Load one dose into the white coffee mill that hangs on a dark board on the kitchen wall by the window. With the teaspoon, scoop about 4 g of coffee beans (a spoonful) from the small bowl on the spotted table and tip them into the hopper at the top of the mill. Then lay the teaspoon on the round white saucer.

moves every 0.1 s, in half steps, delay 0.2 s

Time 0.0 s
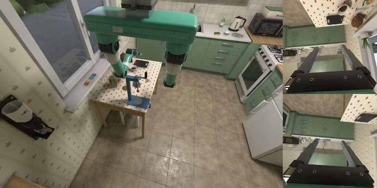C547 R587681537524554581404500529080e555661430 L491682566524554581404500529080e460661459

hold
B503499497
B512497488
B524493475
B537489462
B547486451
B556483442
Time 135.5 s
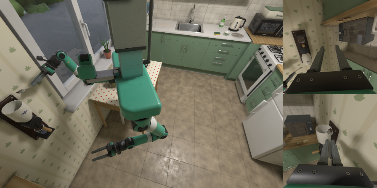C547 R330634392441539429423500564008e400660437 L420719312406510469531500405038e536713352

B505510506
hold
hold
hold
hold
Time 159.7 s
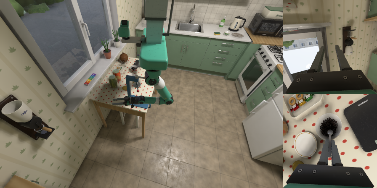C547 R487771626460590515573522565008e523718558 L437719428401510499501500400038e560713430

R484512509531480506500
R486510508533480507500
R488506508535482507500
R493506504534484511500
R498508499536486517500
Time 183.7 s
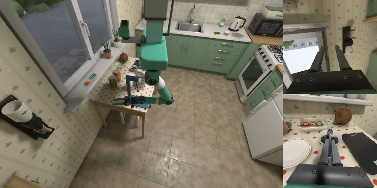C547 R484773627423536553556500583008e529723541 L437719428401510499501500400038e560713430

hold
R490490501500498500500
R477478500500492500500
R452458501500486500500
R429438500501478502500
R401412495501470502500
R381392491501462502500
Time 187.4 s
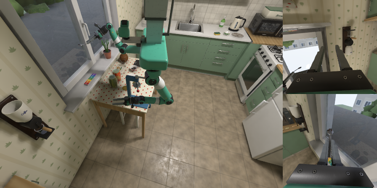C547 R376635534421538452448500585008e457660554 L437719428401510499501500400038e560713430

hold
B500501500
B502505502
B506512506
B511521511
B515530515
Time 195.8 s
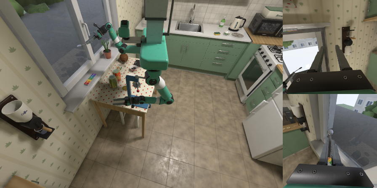C547 R376634532422539451447500585008e456660552 L438719428401510498502500400038e561713431

hold
hold
hold
R505510511500502500500
R513524523499506498500
R527546544501512496500
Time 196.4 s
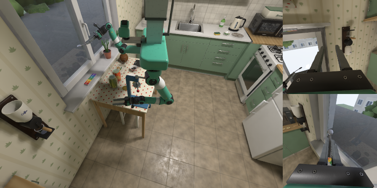C547 R376634531422539451447500585008e456659552 L438719427401510498502500400038e561713430

R540570566500518494500
R557596590502524493500
R571618611502528491500
R588634625501532489500
R598644632501536487500
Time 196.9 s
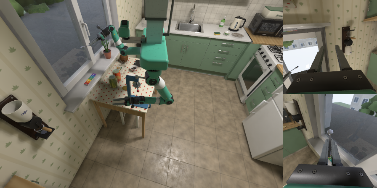C547 R381643540419541457453501589008e459669556 L438719427401510498502500400038e561713431

R607648634501536487500
R614652634500538485500
R619652632500538485500
R624652629500538485500
R629650623502538487500
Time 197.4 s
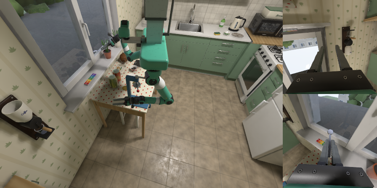C547 R399668563415546476474503597008e476692563 L438719427401510498502500400038e561713431

R634650618502538487500
R637650613500538485500
R642650609500538485500
R644650604500538485500
R649650599500538485500
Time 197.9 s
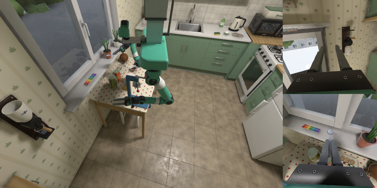C547 R422696586415553497498503600008e499710562 L438719427401510498502500400038e561713431

R652652594500540485500
R655652589499540484500
R657654584499540484500
R658652577499540484500
R658652571497542484500
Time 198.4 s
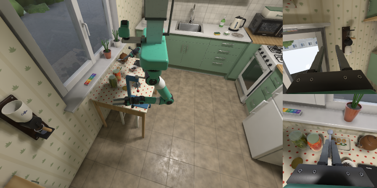C547 R450724605422560516523503597008e518720550 L438719427401510498502500400038e561713431

R654646564497540484500
R638632554498538486500
R619614545499532488500
R591588534499524490500
R567564522500518492500
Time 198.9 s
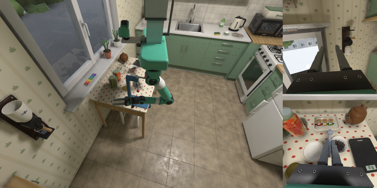C547 R478751618434567534547502589008e526723540 L438719427401510498502500400038e561713431

R539538514
R521520507
hold
hold
hold
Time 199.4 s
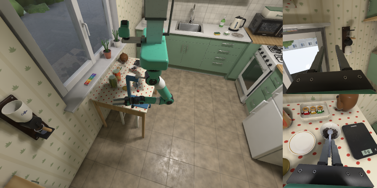C547 R491763623441570541557499582008e527723538 L438719427401510498502500400038e561713431

hold
R499504502493502496500
R495510506485504492500
R490518509475508484500
R487524512465510481500
R487528512459514481500
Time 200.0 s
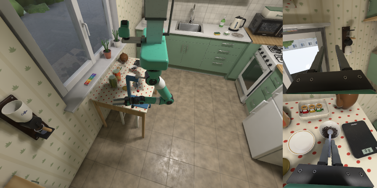C547 R491765623444573539558501582008e527723539 L438719427401510498502500400038e561713431

R487526512455516482500
R487522512454520484500
R487518512455524488500
R488516510462522490500
R490514509473518493500
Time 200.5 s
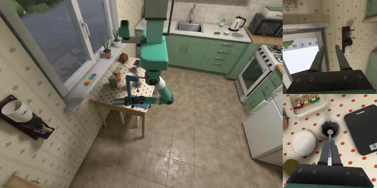C547 R488770625456587522566515574008e525720551 L438719427401510498502500400038e561713431

R491514505489508499500
R495514504504500505500
R501516498516494512500
R509516493523494521500
R514518490526494526500
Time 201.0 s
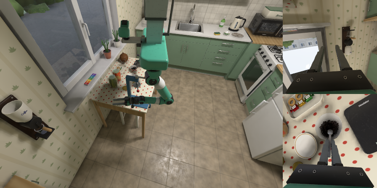C547 R486772627459590514572522566008e522717560 L438719427401510498502500400038e561713431

R516518489529496529500
R516520489530496531500
R514518490530496531500
R512518492529496529500
R509516493530496525500
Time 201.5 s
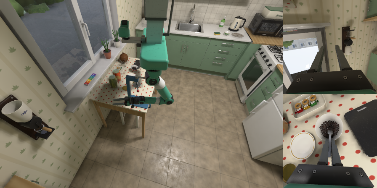C547 R488775625446580526566522572008e526721550 L438719427401510498502500400038e561713431

R503514497528496519500
R500512500529496514500
R497510503528496511500
R495508504528496511500
R495508504529496508500
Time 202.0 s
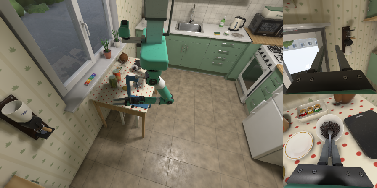C547 R490778624432563539560517578008e528723543 L438719427401510498502500400038e561713431

R495506504529496508500
R497506503525498507500
R496504501521498507500
hold
hold
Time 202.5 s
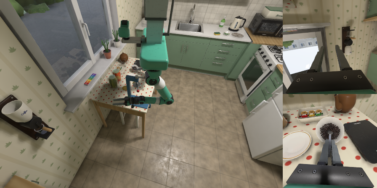C547 R489779625428551547558506581008e529723541 L438719427401510498502500400038e561713431

hold
hold
hold
hold
hold
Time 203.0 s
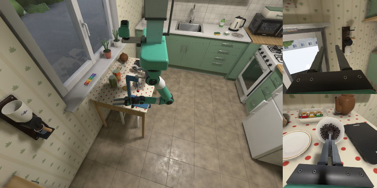C547 R489780625427548549557503582008e529723541 L438719427401510498502500400038e561713431

R498500501504500501500
R498500501509500504500
R498500499512500507500
R499498498513498509500
R500498500512498511500
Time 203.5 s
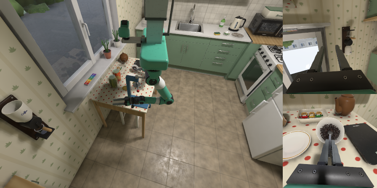C547 R488780625427547550557502582008e529723541 L438719427401510498502500400038e561713431

R500496500510500512500
R499494502507500510500
R497492503
R495492504503500503500
R495492504
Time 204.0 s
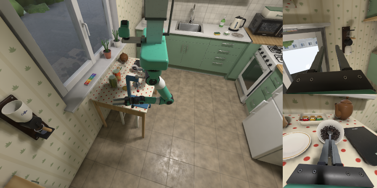C547 R488779625424538553557500582008e529723542 L438719427401510498502500400038e561713431

R493490504
R493490504
R491490507499500498500
R491488507
R490488507
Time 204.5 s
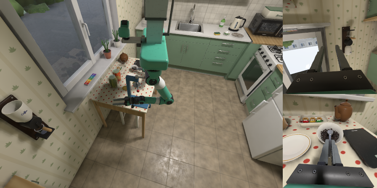C547 R487778626423537553557500582008e529723542 L438719427401510498502500400038e561713431

R489486505
R489484505
R489480505501500502500
R491480505501500504500
R493482506504500505500
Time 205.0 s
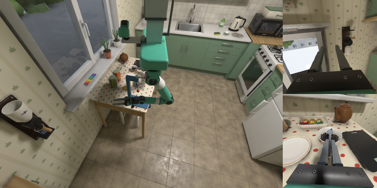C547 R485775627424537553557500582008e529723542 L438719427401510498502500400038e561713431

hold
hold
hold
hold
hold
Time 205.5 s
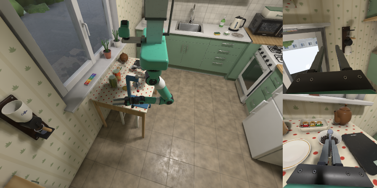C547 R484772628423535553557500582008e529723541 L438719427401510498502500400038e561713431

R499498498494500493500
R500496494487500489500
R502494491477502479500
R505492488469502473500
R506490486465504466500
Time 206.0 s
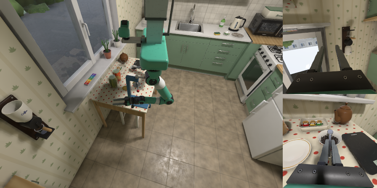C547 R484772627424539552557501582008e528723541 L438719427401510498502500400038e561713431

R508490485463504465500
R508490485460504464500
R509492487460506464500
R509492489460506464500
R509492487460506464500
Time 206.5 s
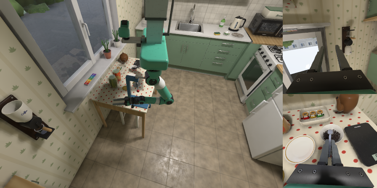C547 R485770625436564541559507581008e527723539 L438719427401510498502500400038e561713431

R505496490460508468500
R501498496457512473500
R496504501457516479500
R491508505458520485500
R488512510
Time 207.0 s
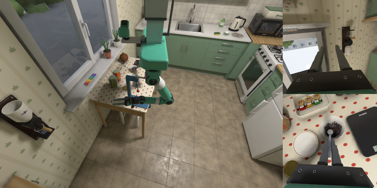C547 R486770623453585524565515575008e525721547 L438719427401510498502500400038e561713431

R485516513489506497500
R484518515509494502500
R484518515526484505500
R485516515537478506500
R489512513543476506500
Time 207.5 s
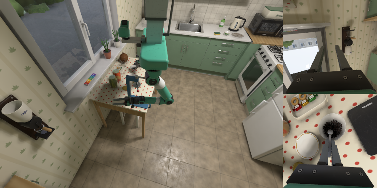C547 R484772625458589516570520569008e522718557 L438719427401510498502500400038e561713431

R495504512543478506500
R503496510540480507500
R512486505531486508500
R519480501519492507500
R529478500501500502500
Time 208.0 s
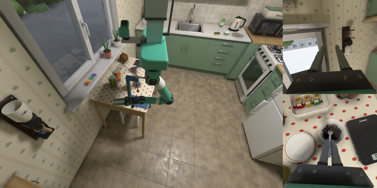C547 R482774627451581532559504581008e523721549 L438719427401510498502500400038e561713431

R534480501484508496500
R535484505469514492500
R531488506460520491500
R519496507454524492500
R507504509454526492500
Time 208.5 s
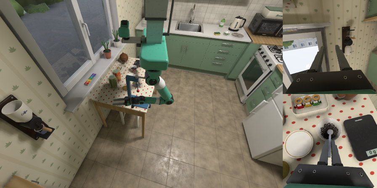C547 R487770627451581531559504581008e525721548 L438719427401510498502500400038e561713431

R495510510462522492500
R488514510473516493500
R482516509495504497500
R479516508515492502500
R478516504531482506500
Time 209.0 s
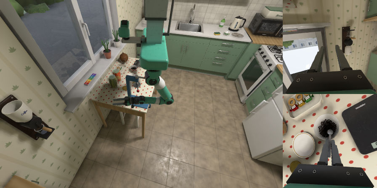C547 R488771629459590514571522567008e523717561 L438719427401510498502500400038e561713431

R480514502540476507500
R481510499544476508500
R485504498544478508500
R494494493538482508500
R503484489527488509500
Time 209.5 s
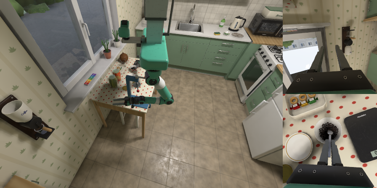C547 R485774630455586525563512576008e523719556 L438719427401510498502500400038e561713431

R512478484514494504500
R518476482500500500500
R521480479484506496500
R522484481471512494500
R517490487462518492500
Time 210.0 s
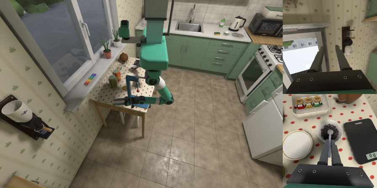C547 R485771627449579535557501582008e525722547 L438719427401510498502500400038e561713431

R509498493456522492500
R500506500456526492500
R493510506458526491500
R490512509469520492500
R486514510
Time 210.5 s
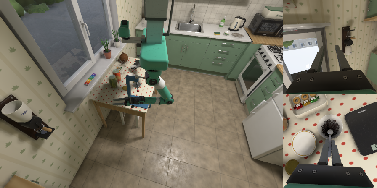C547 R488770625456588520567517572008e524720553 L438719427401510498502500400038e561713431

R484514511498500501500
R484514509513492502500
R484512509524484505500
R484512509531482506500
R486510508533480507500
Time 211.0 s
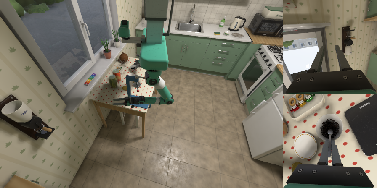C547 R485773627459590515570521568008e522717560 L438719427401510498502500400038e561713431

R488506508535482507500
R493506504536484510500
R499508498536486517500
R507510494538488524500
R512512490537492529500
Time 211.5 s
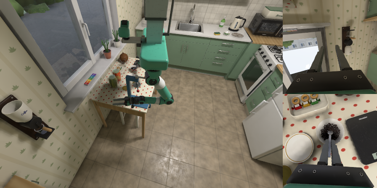C547 R483774629452583529561508579008e523720553 L438719427401510498502500400038e561713431

R512510492529496523500
hold
hold
hold
hold
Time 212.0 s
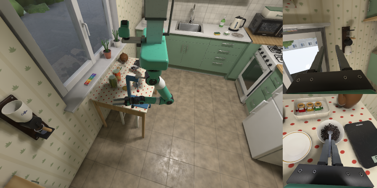C547 R484776627440569541557500582008e526723543 L438719427401510498502500400038e561713431

hold
hold
R505506496508498512500
R510512493517498524500
R514516490521500529500
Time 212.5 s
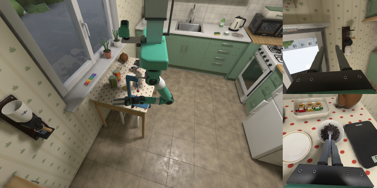C547 R484776627440568541557500582008e526723543 L438719427401510498502500400038e561713431

R514514492520502527500
R509510495514502519500
hold
hold
hold
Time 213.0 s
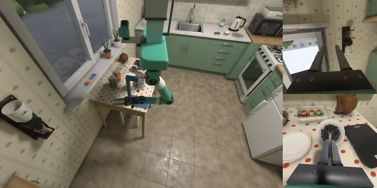C547 R486778626430553548557500582008e528723540 L438719427401510498502500400038e561713431

hold
hold
hold
R500502500501500502500
R500502500503500503500
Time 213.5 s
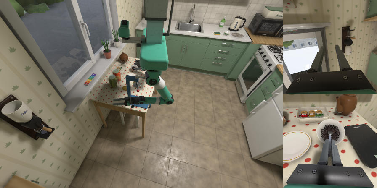C547 R486778626429552548556500583008e528723540 L438719427401510498502500400038e561713431

R500502500507500509500
R500500500510500512500
R500500500510500514500
R502500499510500514500
R502498501508500514500
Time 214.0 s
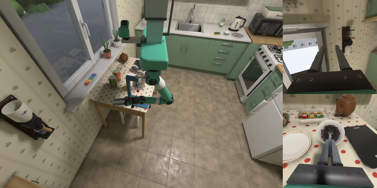C547 R486778626427547550556500583008e528723541 L438719427401510498502500400038e561713431

R502498501508500512500
R501496502507500510500
R499496502507500509500
R496494501504500507500
R496494501504500505500
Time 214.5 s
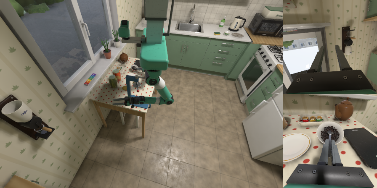C547 R487778626424538552556500583008e529723543 L438719427401510498502500400038e561713431

R494492502501500502500
R493490504
R491488505499500498500
R490488507
R491484507
